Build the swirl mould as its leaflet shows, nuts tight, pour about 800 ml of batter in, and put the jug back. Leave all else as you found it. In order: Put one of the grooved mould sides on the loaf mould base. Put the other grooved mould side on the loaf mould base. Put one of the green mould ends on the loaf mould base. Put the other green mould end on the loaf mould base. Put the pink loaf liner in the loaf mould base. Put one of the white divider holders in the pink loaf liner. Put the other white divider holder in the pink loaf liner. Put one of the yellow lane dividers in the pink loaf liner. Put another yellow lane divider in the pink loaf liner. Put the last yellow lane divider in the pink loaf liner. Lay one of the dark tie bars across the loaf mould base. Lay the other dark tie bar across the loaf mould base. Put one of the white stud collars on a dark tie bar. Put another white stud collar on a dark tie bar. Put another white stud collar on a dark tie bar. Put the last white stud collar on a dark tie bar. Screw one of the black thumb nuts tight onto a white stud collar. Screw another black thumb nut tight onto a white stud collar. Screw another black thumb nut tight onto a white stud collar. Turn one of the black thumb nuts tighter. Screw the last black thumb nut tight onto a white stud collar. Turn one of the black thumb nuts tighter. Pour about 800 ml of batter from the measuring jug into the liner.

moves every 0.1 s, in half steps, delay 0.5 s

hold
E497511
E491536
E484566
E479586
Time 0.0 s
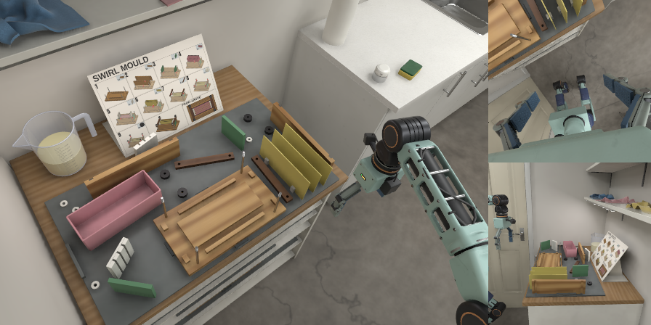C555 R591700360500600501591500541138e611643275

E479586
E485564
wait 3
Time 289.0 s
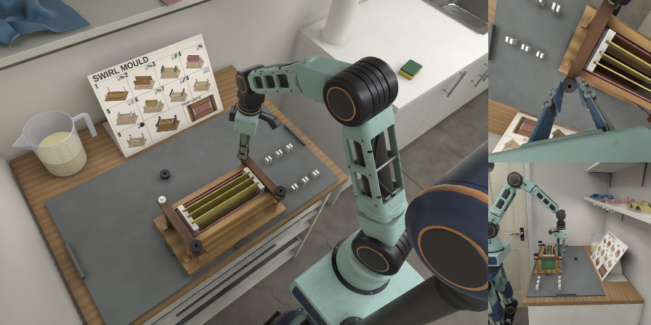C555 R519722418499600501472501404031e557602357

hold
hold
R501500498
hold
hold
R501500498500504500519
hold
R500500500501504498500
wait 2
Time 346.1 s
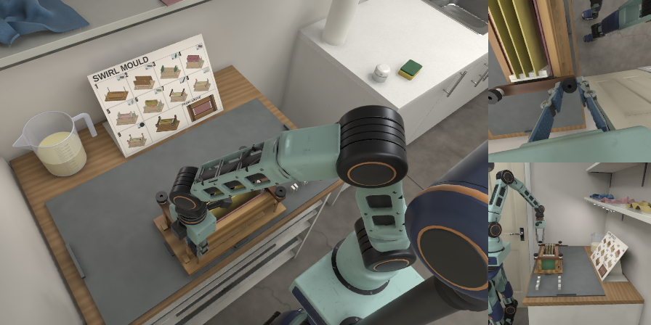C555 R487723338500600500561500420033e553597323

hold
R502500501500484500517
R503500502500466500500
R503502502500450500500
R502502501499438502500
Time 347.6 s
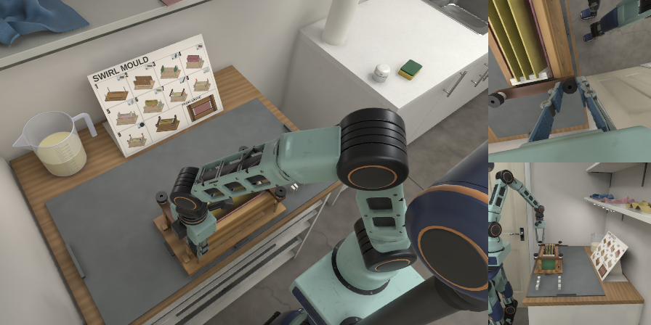C555 R487723339500600500563500423033e553597323

R499500502500566500500
R499500502500552500500
hold
R499500502502506501500
hold
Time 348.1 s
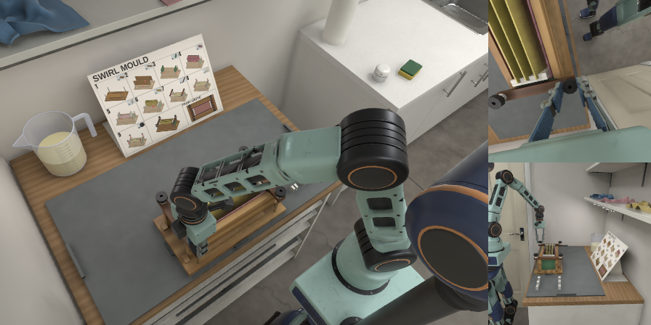C555 R487723339500600500561500420032e553597322

hold
R499500502500502500513
hold
hold
hold
R501496498
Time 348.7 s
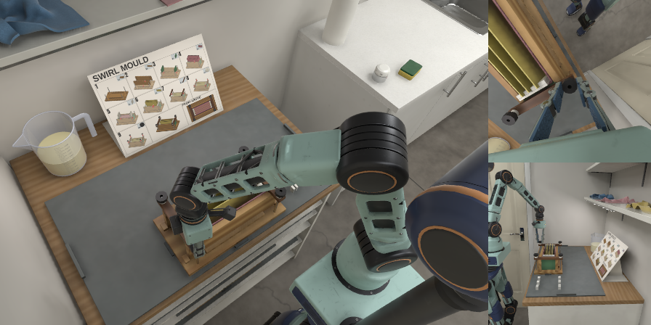C555 R487723338500600500536500407032e552597321

R503484500
R503468502
R511456508
R524454518
R542470531
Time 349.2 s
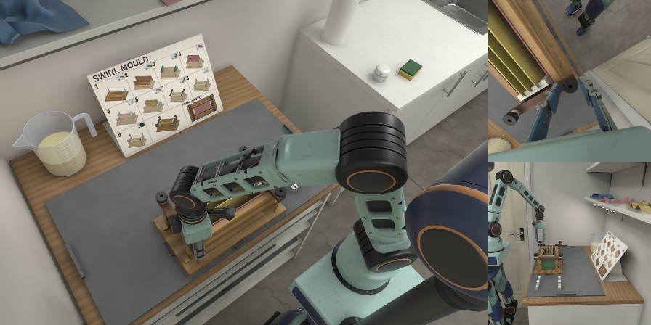C555 R487723339500600500535500406045e552597321

R555488541
R547500535
R530500523
R513500512
hold
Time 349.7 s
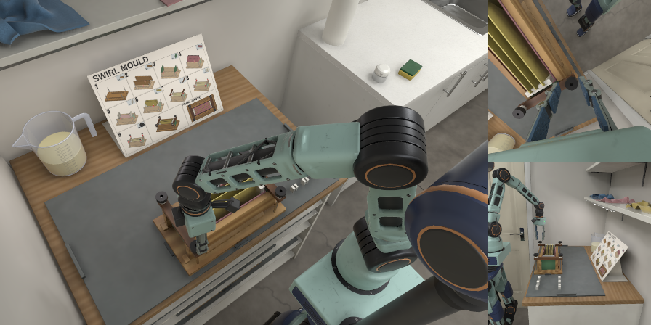C555 R489714340499600500535500406045e559594322

hold
hold
hold
B500502500
B500507500
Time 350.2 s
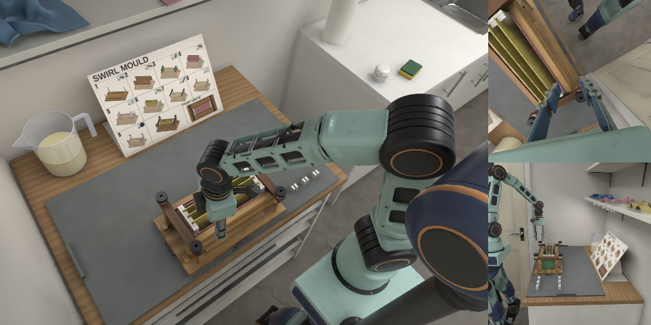C555 R499713348499600500535500406045e567591325

B500513500
B500519500
B500524500
B500528500
B500531500
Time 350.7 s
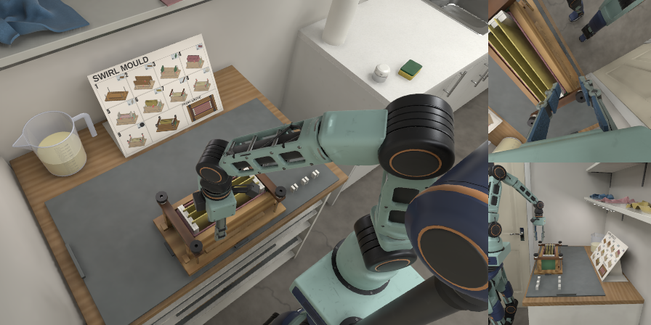C555 R499713348500600500535500406045e567591325

B500533500
B500535500
B500536500
B500536500
B501536500
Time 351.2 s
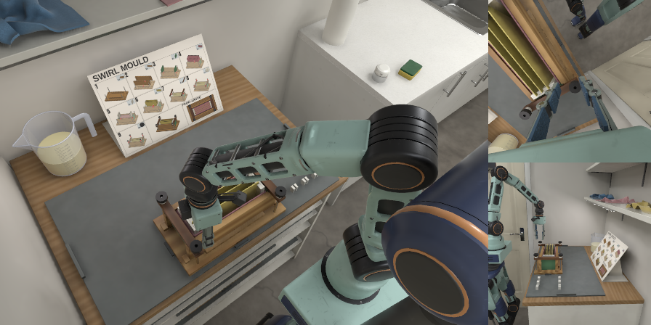C555 R491713342500600500535500406045e558591318

B501535500
B500532500
B500528500
R503500500 B500524500
B500520500
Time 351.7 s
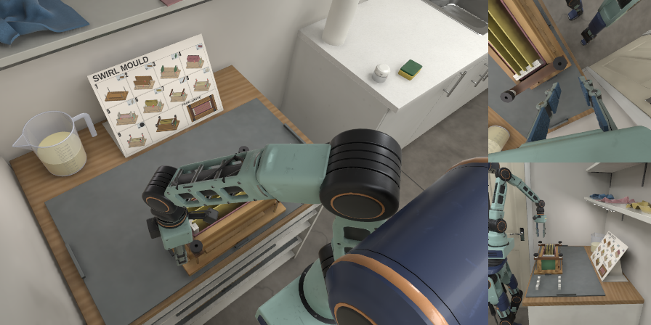C555 R475713330500600500535500406045e543591307

B500515500
B500510500
hold
hold
hold
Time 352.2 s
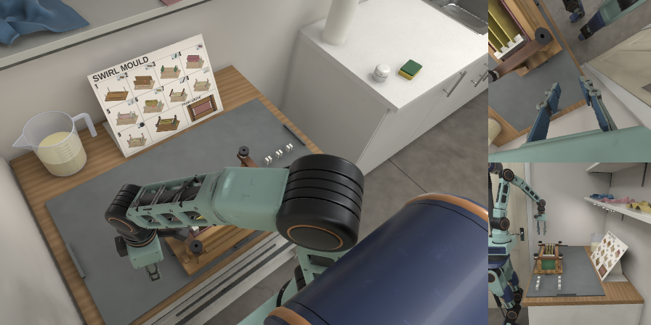C555 R462713321500600500535500406045e530591298

hold
hold
R490498513503492502500
R480496527506480505500
R463494547512466511500
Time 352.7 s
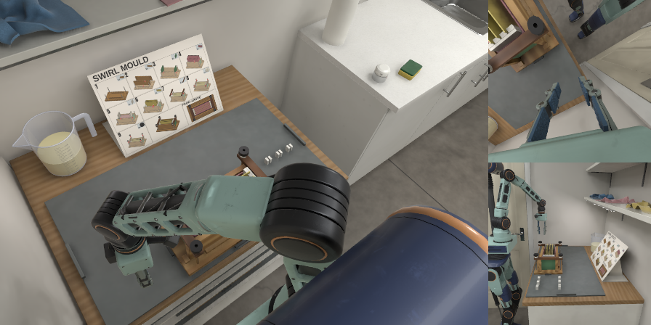C555 R458713318500600500535500406045e526591295

R451492563516456515500
R439490579521446516500
R430492587526438515540
R429494589529436514540
R430496590532438514540
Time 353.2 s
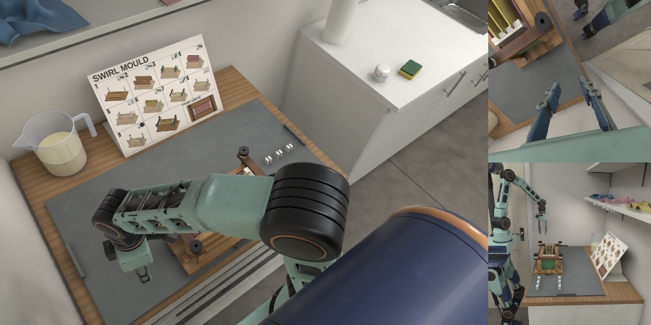C555 R456712321498600502541503409045e525592295

R429498592534440511540
R428502591538440509540
R428506591540442507540
R429508589542442507540
R429512589545446503529
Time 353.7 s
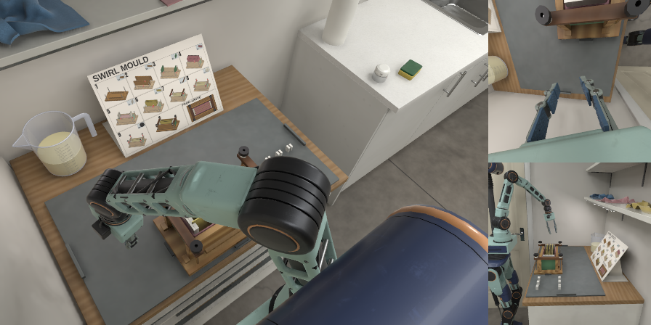C555 R440710342481597517578525443054e519594299

R430516587547448500500
R429522589550448500500
R432524589550452500500
R434526585550458497500
R432530584550462497500
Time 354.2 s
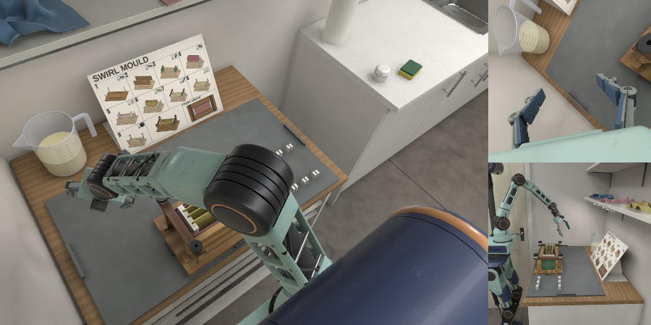C555 R421711366461586533592540505123e509599307

R431534583547468500500
R432534584545474503500
R432536581536484509500
R434540575525494516500
R442552564518498516500
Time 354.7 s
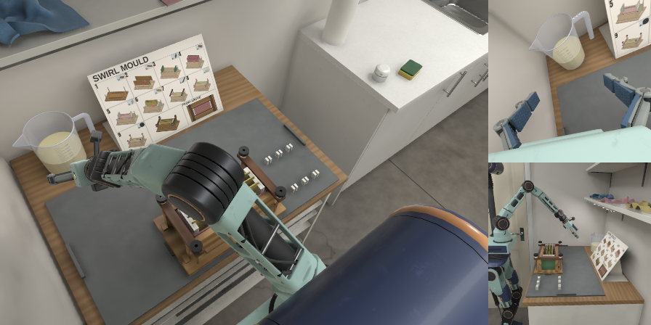C555 R403717390445570546578522559138e493612315

R451560549510500513500
R467552531
R484538515
R494520505
hold
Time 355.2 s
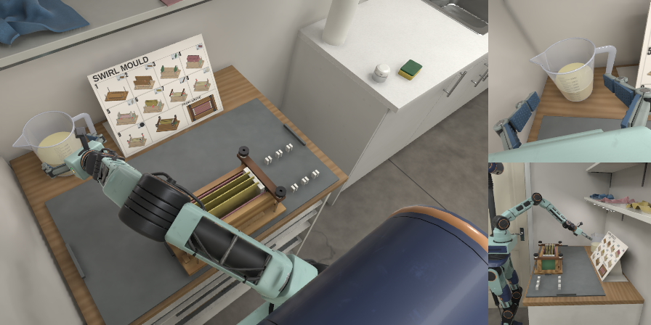C555 R385727413433550555564501577138e473638318

hold
hold
R497514500
R495528504e491532496
R495540506501502498500e490542497
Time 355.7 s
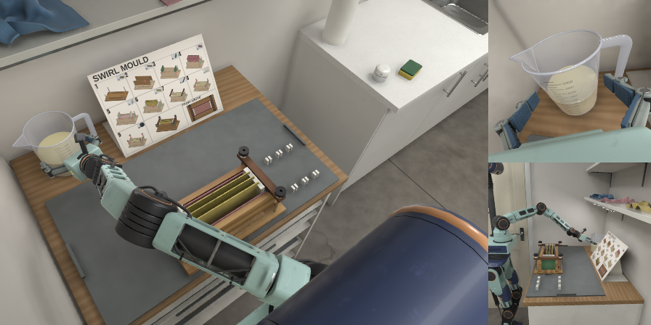C555 R378739421430544557564500577138e467656323

R494540505e492542501
R494536508
R492532511
R486526512
R482518514
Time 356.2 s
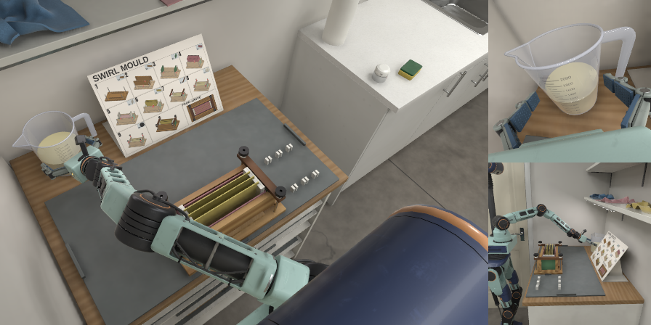C555 R377742422431544557564500577138e466659323

R482510514
R485510514
R483510512
R485510514
R483510512
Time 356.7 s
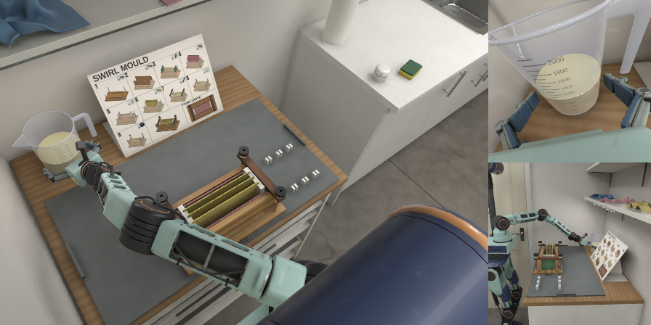C555 R374751424431544558564500577138e466670325

R487508510
R492504507
hold
hold
R500500500
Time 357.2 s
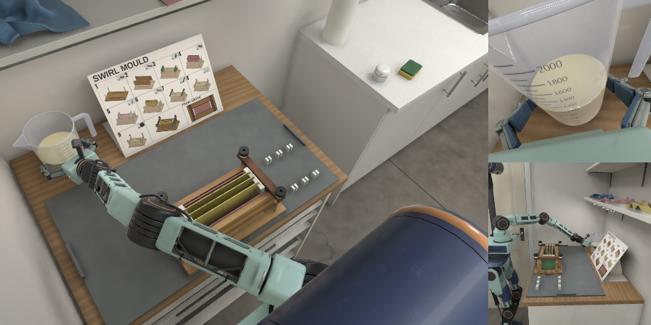C555 R369754429431544558564500577138e468678331

R500500500500500500460
R500500500500500500460
R500500500500500500460
R497500498500500500460
R498500499500500500490
R498500499500500500490
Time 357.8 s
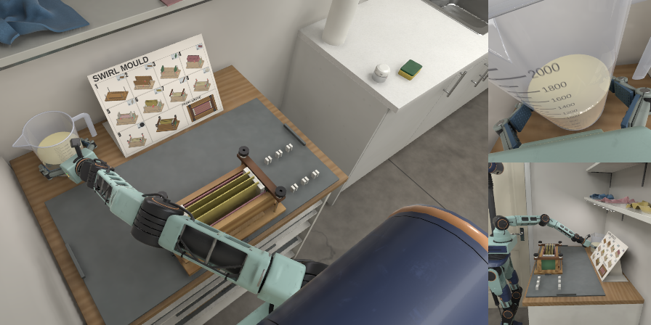C555 R368755429431544558564500577138e468680333

R498500499500500500490
R500490497500500500490
R502476494500500500490
R507454490
R509430484
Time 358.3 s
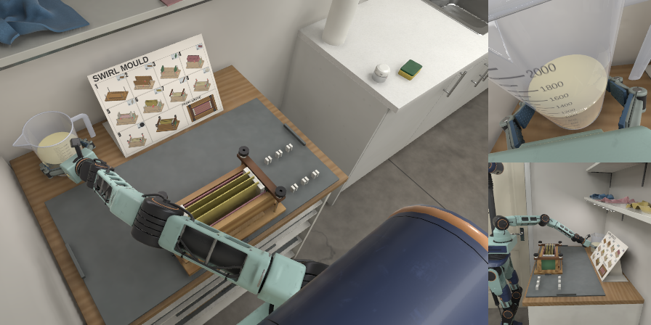C555 R368754430431544558565500576129e468680333

R516412475
R521408468
R523406465
R525408466e507416458
R526408465e513416455
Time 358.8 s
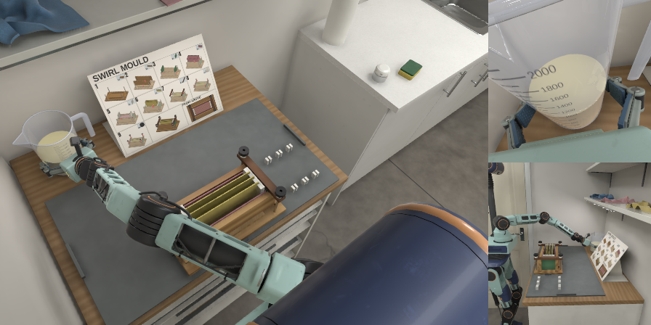C555 R370748428432544558565500576126e467671330

R526408465e520418460
R526406465e525420466
R528408466e531422468
R535410466500498503500e537422473
R543414469500496503500e548422483
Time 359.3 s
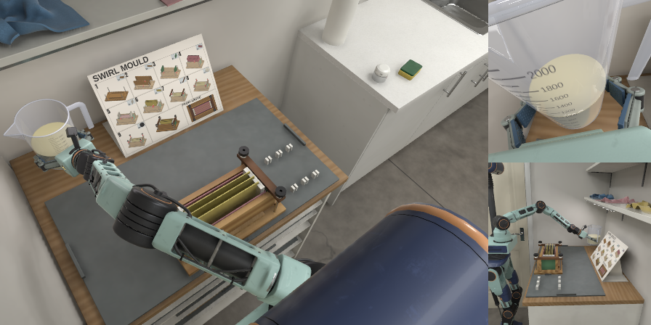C555 R376730419432544558564500576126e468652321

R559428481502492501500e558424503
R572442491502488501500
R582460506502484501500
R586474514499480502500
R591486518499478502500
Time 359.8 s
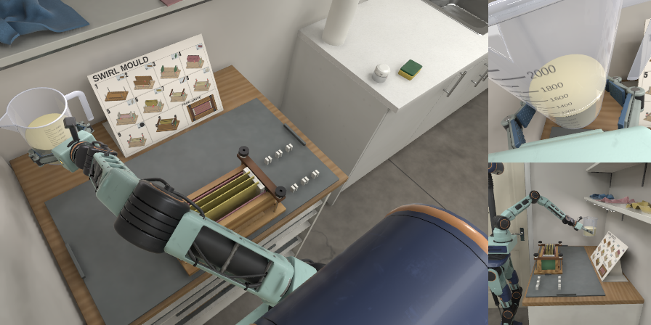C555 R385707409431544557563500577126e478626311

R591488518500478500500e549476544
R590490517502478501500e541484538
R587490517502480501500
R587490520500480500500
R590488520500480500500
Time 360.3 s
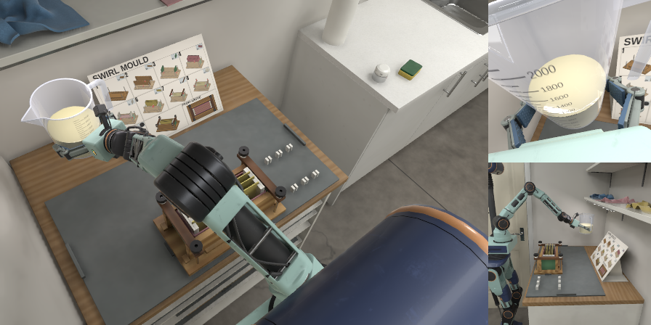C555 R407700410422544545550500587126e496611320

R590490520500480503500
R590490520500478503500
R590492520502478501500
R590494520502480501500e521516543
R587500517502480501500
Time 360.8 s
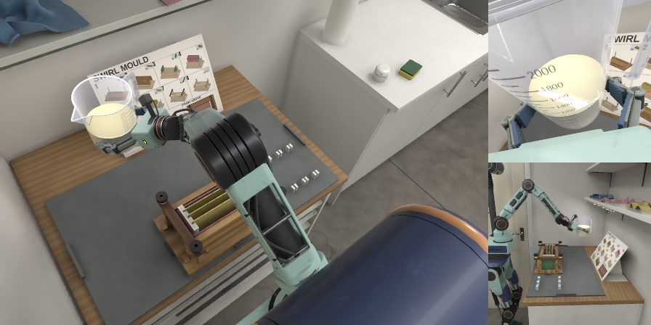C555 R430699414415544528531500595126e506609331

R586510519500480500500
R584524518500480500500
R582536516500482500500
R572546514502484501500
R565554513502486501500
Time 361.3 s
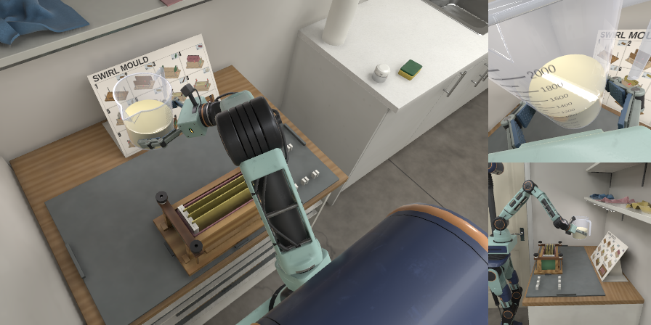C555 R452700418411543512514500599126e512611341

R563560512500486500500
R562560511500486500500
R556552509503486502500
R547544507506486502500
R531524505513486502500
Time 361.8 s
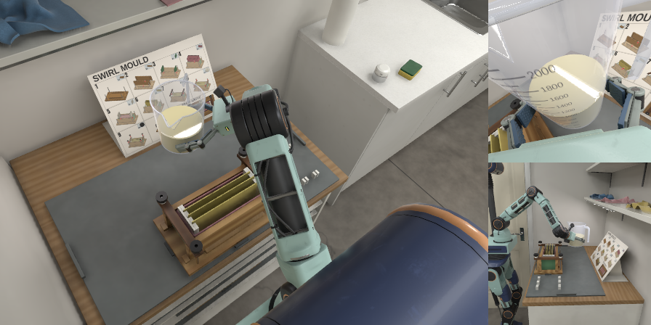C555 R474712422410544495494499600126e519625360

R513502502519488504500
R502488501522488504500
R498486499519488504500
R496484499521488506500
R494484498520488507500
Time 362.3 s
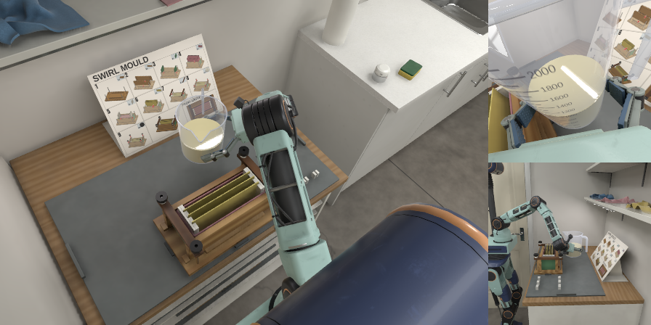C555 R487725425411543485482496598126e524638371

R494482495520486507500
R494484495520488507500e494502501
R492484494520488510500
R490486493518488509500
R490484493518488509500
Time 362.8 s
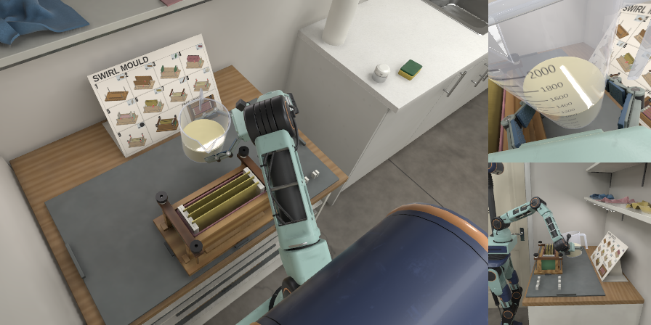C555 R486723425411542483470474592126e526639372

R492484491518488509500
R490484490517488510500
R490486490516488509500
R493488492512490507500
R496490495508494506500
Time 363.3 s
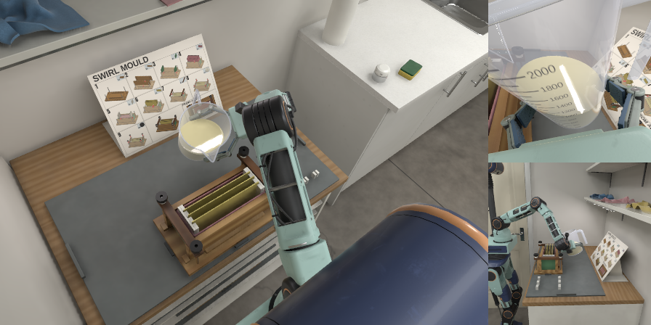C555 R484721424410539480463457582127e525639372

R500492497
hold
R501494498500500500500
hold
R502496497502498501500
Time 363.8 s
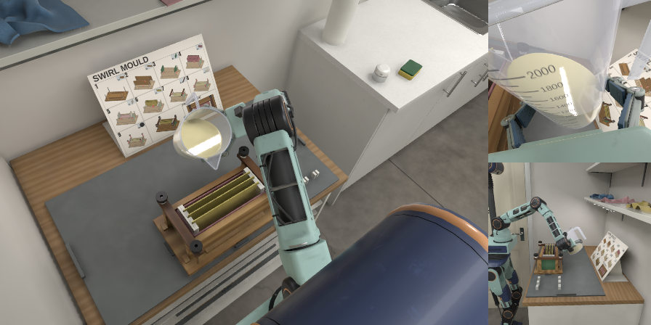C555 R481719422409535477459441570127e525639372

R499498492506494505500
R495502484514490508500
R490500483517488510500
R489498484516488512500
R492496491512490511500
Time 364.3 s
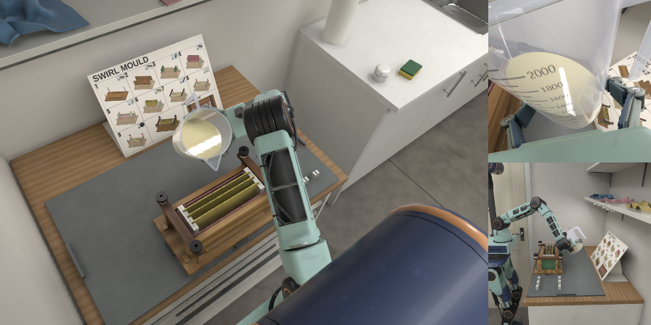C555 R481718422409535477459441570127e525639371

R495494496508496506500
R498492499506498505500
R500490497506500505500
R501490498505500506500
R501488498505500506500
